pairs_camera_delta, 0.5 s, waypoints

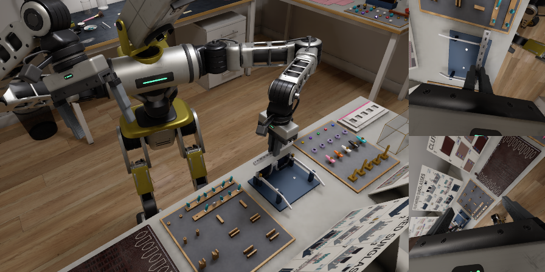R -198 -23 593, 35 87 34, -92 25 30, 110. L 211 44 919, 5 75 66, -57 -52 64, 9. Base. Camera 799, -5 -75 -66

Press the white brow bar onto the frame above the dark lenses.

R: position x=+0 y=+0 z=+0 rotation rx=+0.3 ry=-0.6 rz=+0.4 | L: position x=+16 y=+13 z=+53 rotation rx=+0.3 ry=-0.2 rz=-0.6 grip=-9 | base forward=+0 left=+0 turn_left=+0.0
